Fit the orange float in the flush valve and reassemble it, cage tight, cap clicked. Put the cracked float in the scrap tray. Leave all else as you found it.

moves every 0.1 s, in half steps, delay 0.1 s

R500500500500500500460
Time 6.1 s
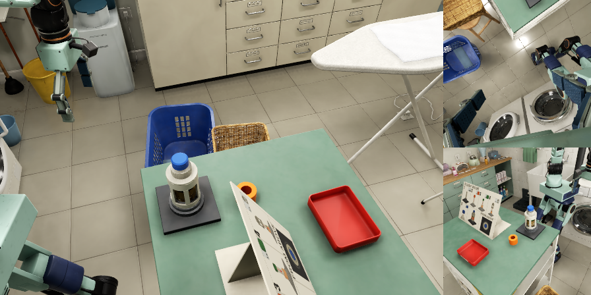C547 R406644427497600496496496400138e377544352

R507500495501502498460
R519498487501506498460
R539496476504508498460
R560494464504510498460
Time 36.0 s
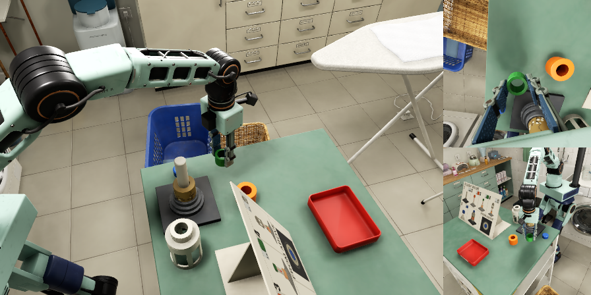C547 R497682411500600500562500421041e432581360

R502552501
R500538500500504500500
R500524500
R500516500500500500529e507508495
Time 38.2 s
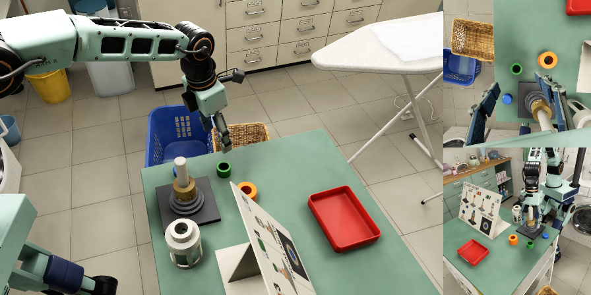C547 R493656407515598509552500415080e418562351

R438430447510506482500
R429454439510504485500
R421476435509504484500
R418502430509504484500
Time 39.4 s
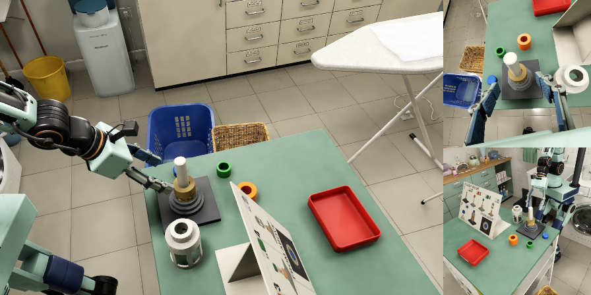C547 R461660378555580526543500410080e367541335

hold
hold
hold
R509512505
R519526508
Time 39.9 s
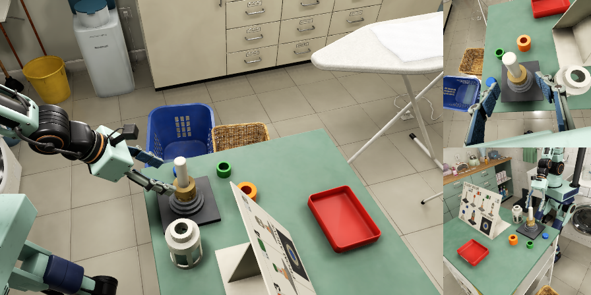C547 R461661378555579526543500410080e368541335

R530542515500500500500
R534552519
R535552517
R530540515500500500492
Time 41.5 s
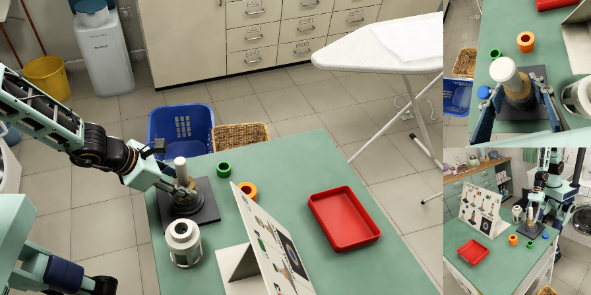C547 R472677383555579526543500410053e393546340

hold
R500482500
R500464500
R500450500
R500444500
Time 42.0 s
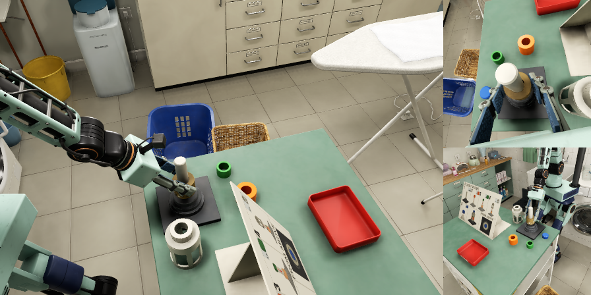C547 R472672383555579526543500410053e389545340

R499442502
R502446501
R500454503
R500460500500500500500
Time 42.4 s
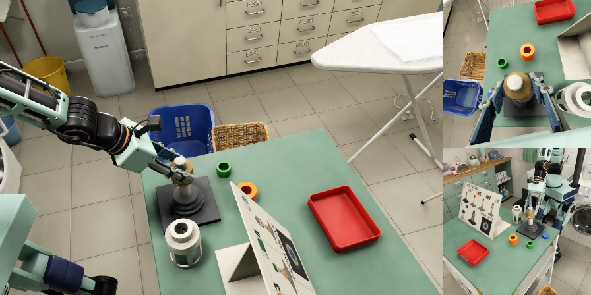C547 R472658383555579526543500410053e375542339

R500460500
R500454500
R501436498
R504422498500502500500
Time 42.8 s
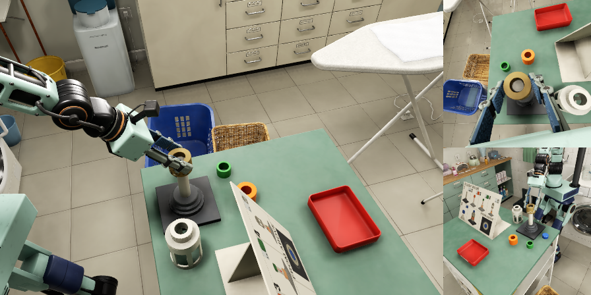C547 R472647384555579526543500410053e369541334

R515432497500506500500
R538456496500508500500
R566484496500512500500
R590506493500516500500
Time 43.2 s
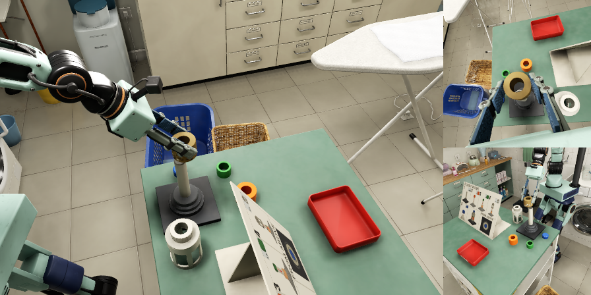C547 R478637383556579523539500408053e367540332

R602524492501516498500e571516568
R606532490501516498500
R604536492500516497500
R603542491500516497500
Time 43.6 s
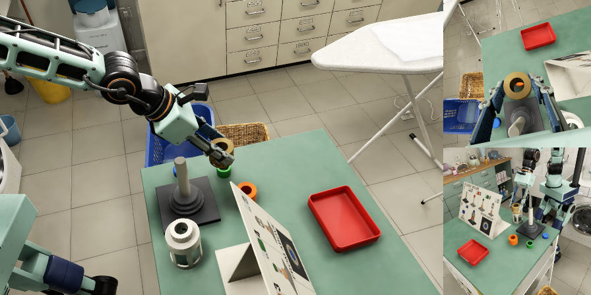C547 R502643380558580515526500403053e386546349

R602546492500516497500
R600546491500516497500
R600548491501516498500
R600550491501516498500
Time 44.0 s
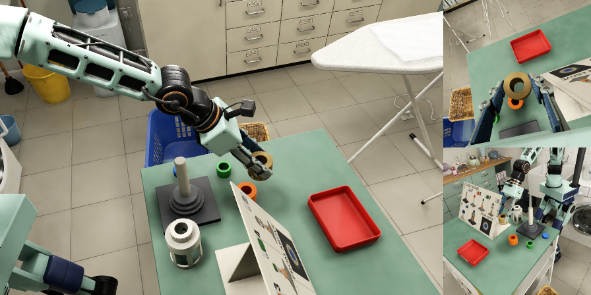C547 R524653378559580508514500401053e405557359

R599550492500516497500
R597552491500516497500
R598554490500516497500
R598552490503516497500
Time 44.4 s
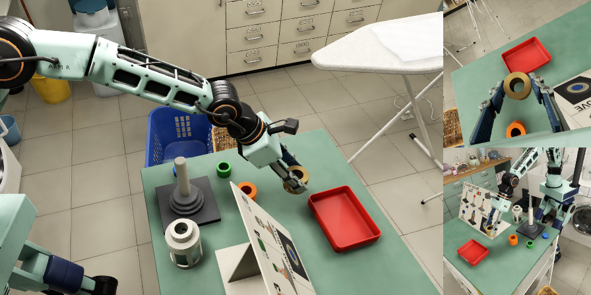C547 R543663377560580501503499400053e418569365

R592550491503516497500
R586548489500516497500
R573542494500516497500
R559532495500516497500
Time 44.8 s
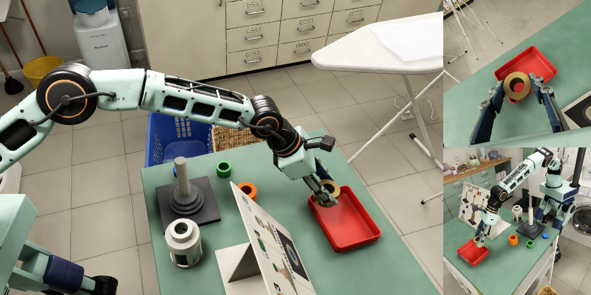C547 R564675374560580493489500401053e437597368

R541520495500514497500
R524514497501510498500
R511506499
hold
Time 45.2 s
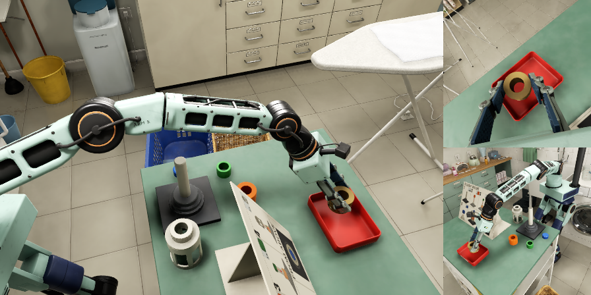C547 R570678374560579489482500402053e442609367

hold
R500504500
R500516500
R500530500
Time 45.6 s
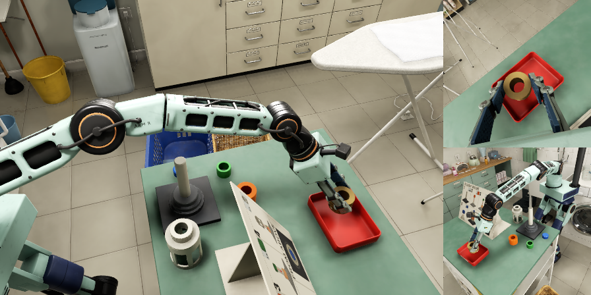C547 R570679374560579489482500402053e442609367

R500542500
R500544500
R500538500
R500524500498500499514
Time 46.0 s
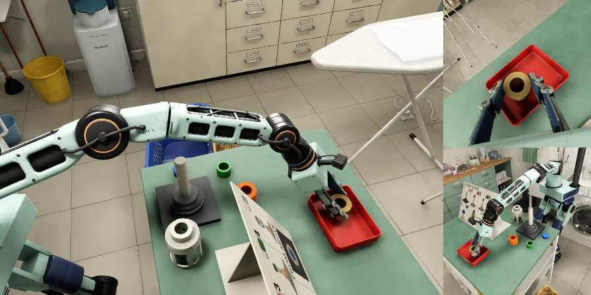C547 R570688374560579489482500402053e443612367

R500510500
hold
hold
hold
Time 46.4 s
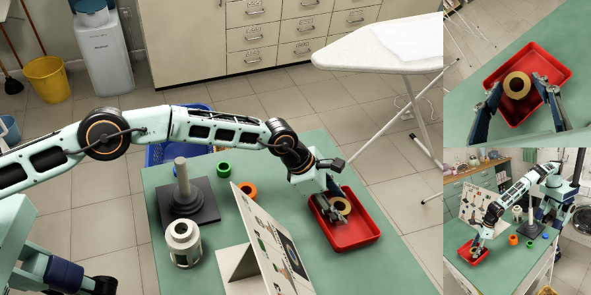C547 R570690374560579489482500402068e443614368

hold
R500490500502500501512
R500478500
R500462500500500500500
R496452502
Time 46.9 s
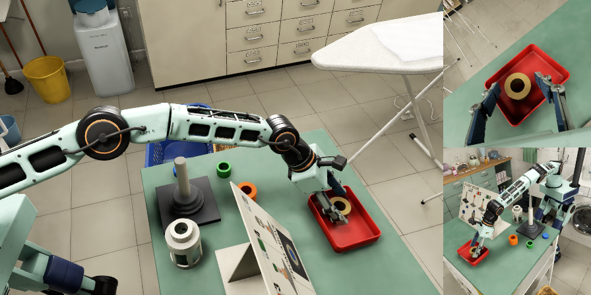C547 R570687374560579489482500402080e443613367

R482448506500494506500
R461452509501486514500
R434464512502480523500
R408478521502476528500e466420497
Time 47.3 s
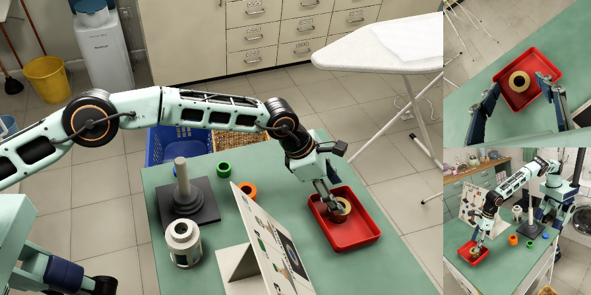C547 R564676375555583493489499401080e441603366

R394492525502476528500
R390502527499474528500
R390508524498474530500
R391512523495474530500
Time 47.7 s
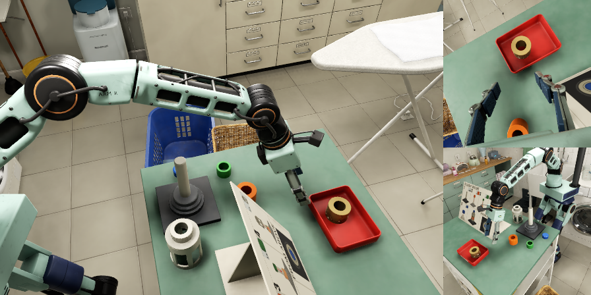C547 R542675380538592503508500400080e432586366

R394516522495474530500
R402516522495474530500
R420516516492474530500
R434514512491476529500
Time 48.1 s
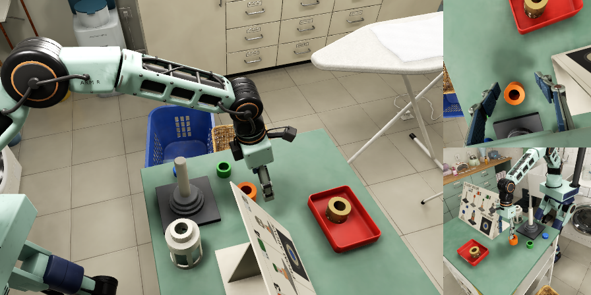C547 R520678385517598505527500404080e427578365

R452512509492480525500
R469508505493484518500
R486504501495490512500
R496502502
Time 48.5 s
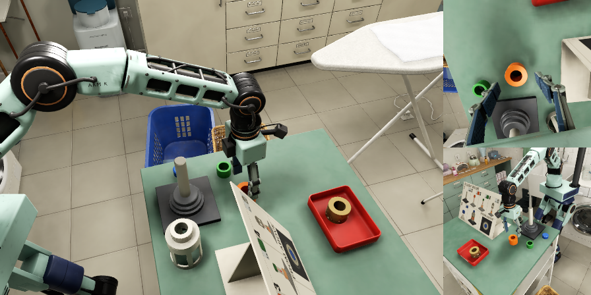C547 R511680387501600500540500408080e429581366

R500502500
hold
R500502500
R506516502
R512532505
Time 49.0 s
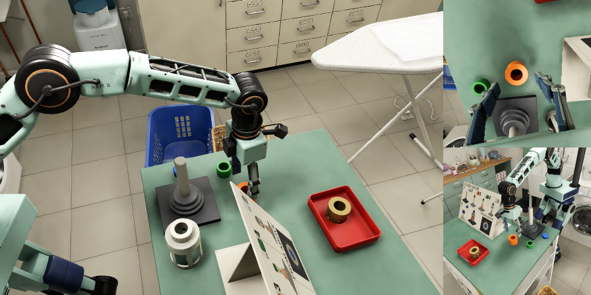C547 R511680387500600500541500409080e430583366

R510546503
R504550501500500500492
R500540500
R500530500
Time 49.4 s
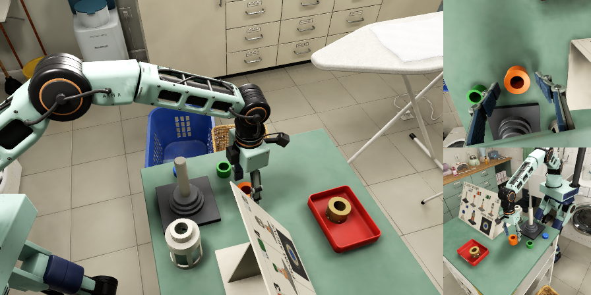C547 R512690388500600500541500409078e433588367

hold
R500504500
hold
R500500500500500500470
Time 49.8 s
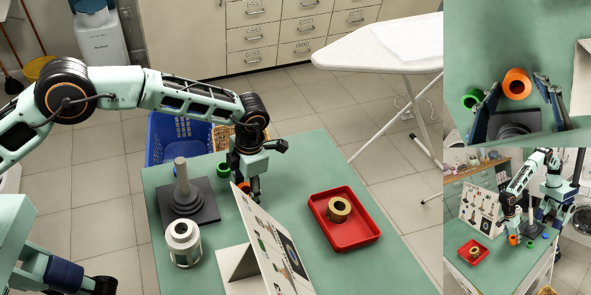C547 R512693388500600500541500409072e433589367

hold
hold
hold
hold
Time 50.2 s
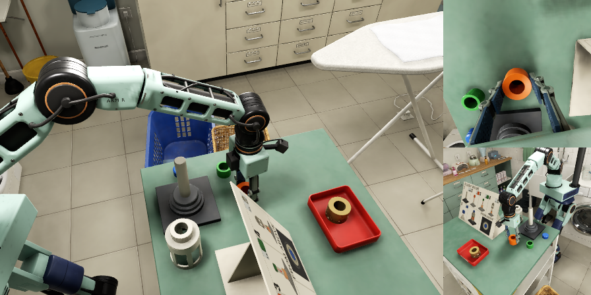C547 R512693388500600500541500409054e434589367

hold
R500486500
R500468500
R497444500
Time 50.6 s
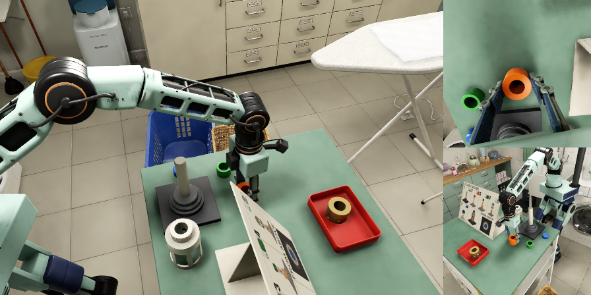C547 R512692388500600500541500409054e433588367

R493424499
R484410497
R474406496500498500500e460448497
R464404496
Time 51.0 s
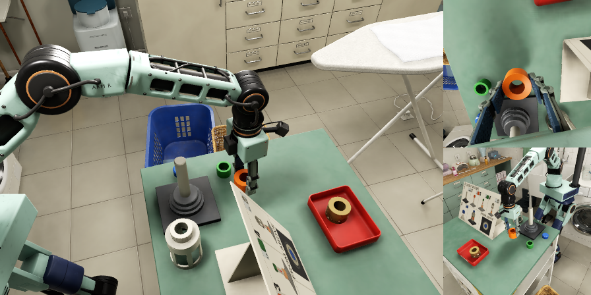C547 R511676387500600500541500409054e429580365

R453406497
R444412494
R437420494
R430426493
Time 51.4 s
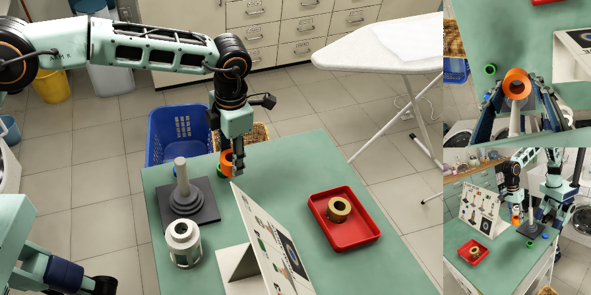C547 R500654386501600501541500409054e414564362

R426434492499498502500
R427448490
R426462492
R433484492
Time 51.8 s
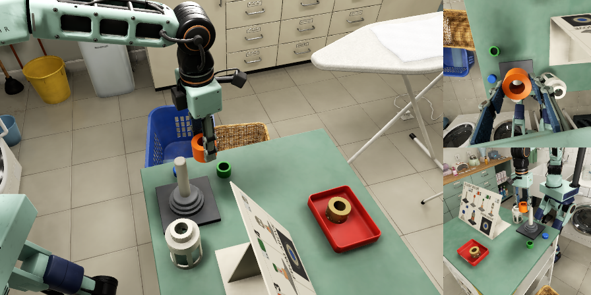C547 R486642385501600501542500409054e402554358

R444502494
R466518497
R483526498499498502500
R494522500
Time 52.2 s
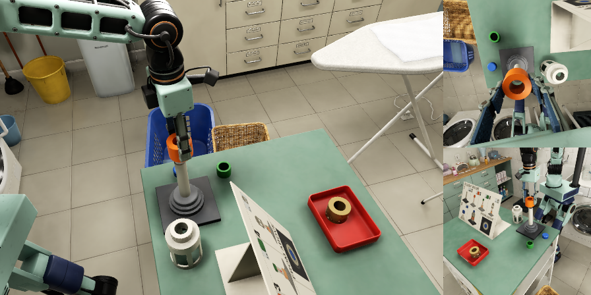C547 R474641384501600500542500409054e393549354

R499512502
R500506500
R500502500
hold
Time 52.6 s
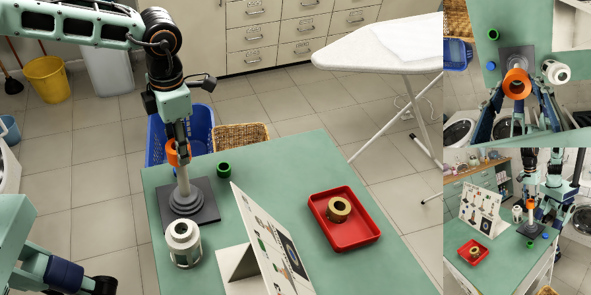C547 R473644384500600500543500410054e393549354

hold
R500508500
R500516500
R500524500
R500530500
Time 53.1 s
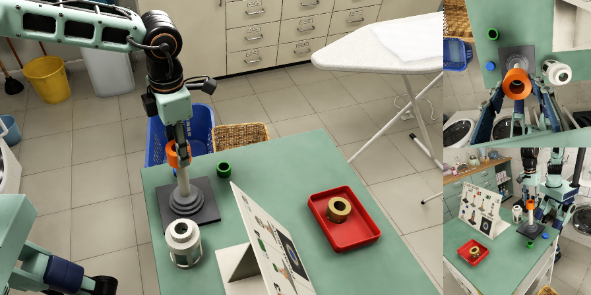C547 R473646384500600500543500410054e394549354

R500546500
R500562500
R500570500
R502572501
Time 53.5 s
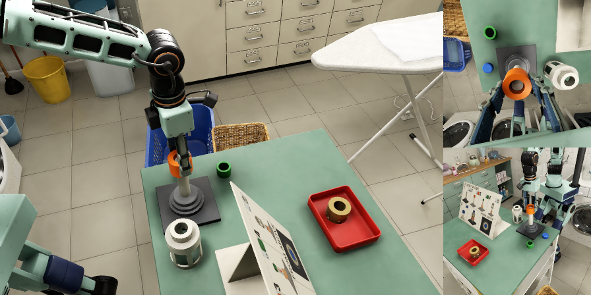C547 R473656384500600500543500410054e396551356

R500570500
R500564500e519516521
R500554500
R500544500
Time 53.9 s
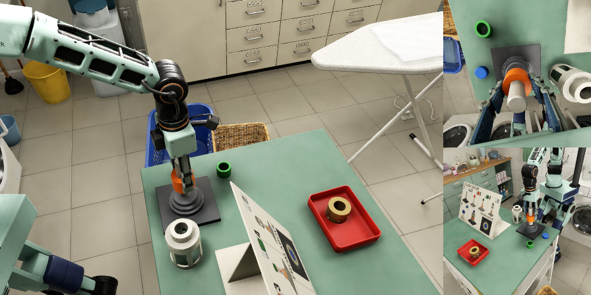C547 R473671384500600500543500410054e401555360

R500532500
R500522500501500498520
hold
hold
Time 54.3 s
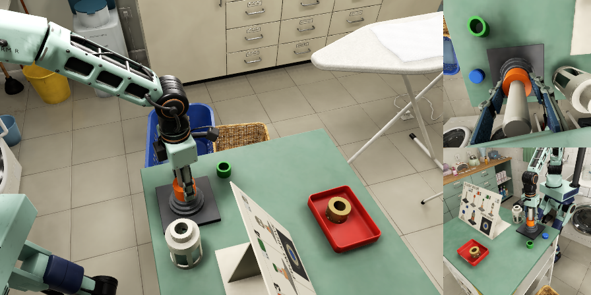C547 R473679384501600500543500410057e404557362

R500500500
hold
hold
hold
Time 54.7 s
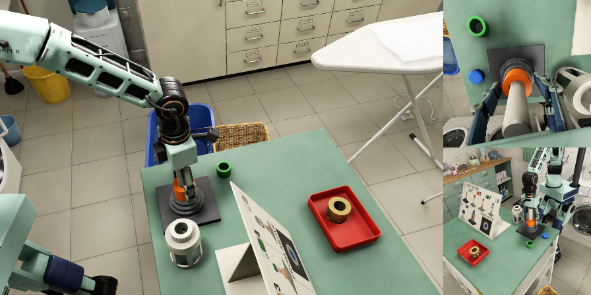C547 R473679384501600500543500410074e404557362

hold
R500488500
R500472500
R500452500
R500438500
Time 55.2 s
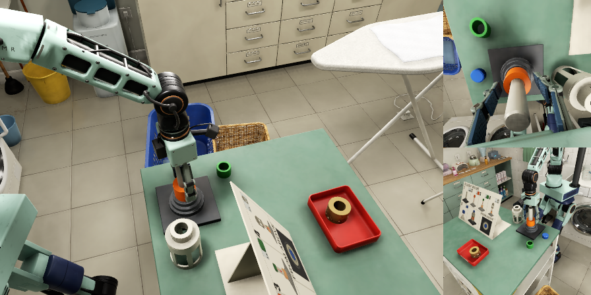C547 R473675384501600500543500410074e403556361

R500428500
R500422500
R500426500
R500434500
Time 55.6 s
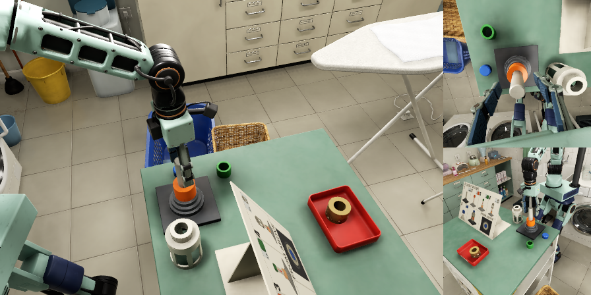C547 R473659384501600500543500410074e397552357

R500448500
R502462501499500502496
R509486511499496502500
R520512523500490500500
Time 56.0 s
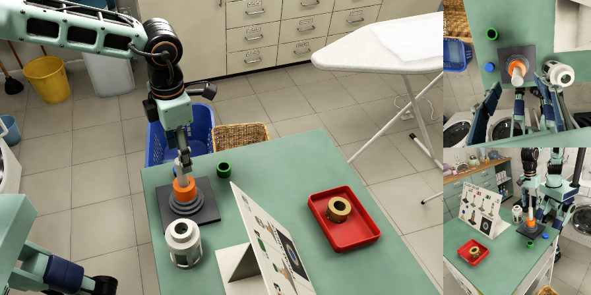C547 R473648384501600500543500410071e394550355

R531538534500484500500
R539552544500480500500
R545560549500478500500
R545564552501478498500
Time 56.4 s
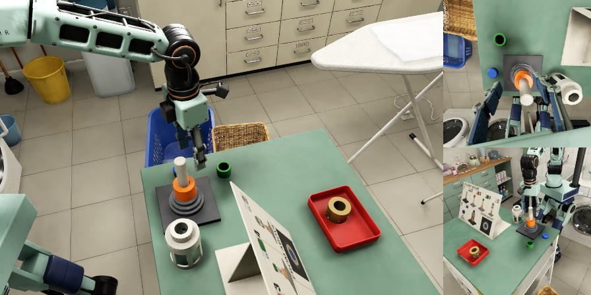C547 R482659393500600499556500417070e405558362

R545566552501480498500
R545566552501480498500
R543564548501480498500e545560536
R539556544501478498500
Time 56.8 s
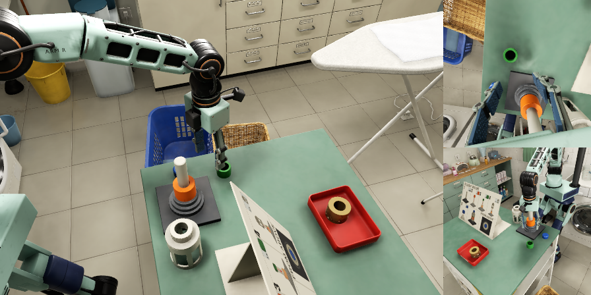C547 R491673404499600499568500427070e417571370

R530544536501478498500
R523536528501480498500
R517524520503484497500
R512516513503486497500
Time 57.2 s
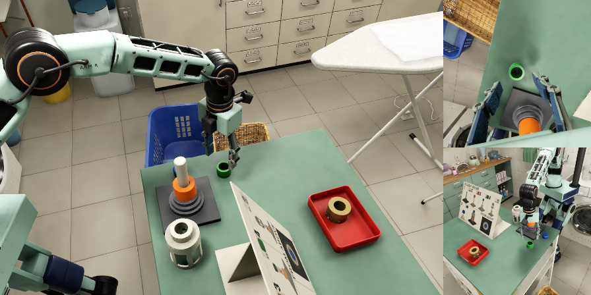C547 R497682411500600500579500438070e423580374

R506508505501492498500
R503502503
hold
hold
R501516498
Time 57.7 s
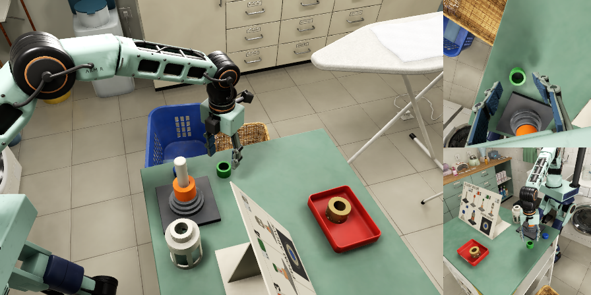C547 R498682412500600500581500441070e424581374

R501532498
R500542500
R500542500500500500488
R502536501
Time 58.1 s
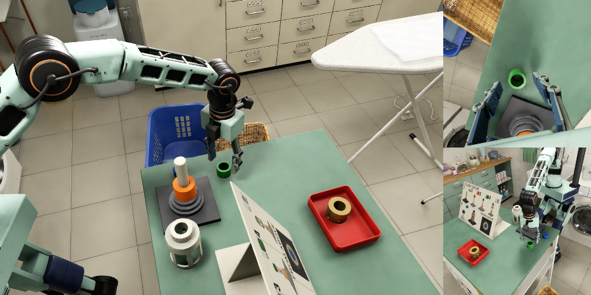C547 R498689411500600500581500441070e426584375

R500526500
R500510500
hold
R500500500
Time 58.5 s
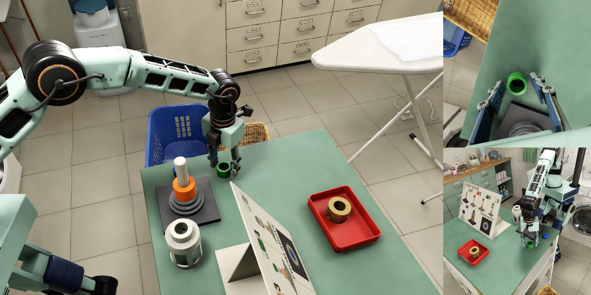C547 R498694411500600500581500441058e426586376

R500500500500500500470
hold
hold
hold
